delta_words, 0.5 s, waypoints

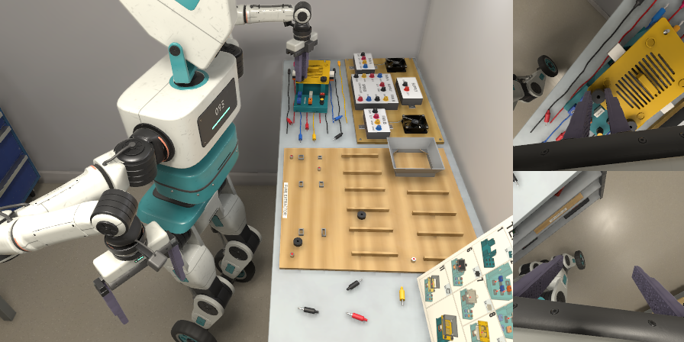R -262 764 445, 0 100 0, -74 0 -68, 128. L 124 890 1459, 0 100 0, 71 0 71, 23. Base. Camera 993, -4 69 72, 100 6 0

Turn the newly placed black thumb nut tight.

R right 0 L right 0 cw 63 close 6 B500500500
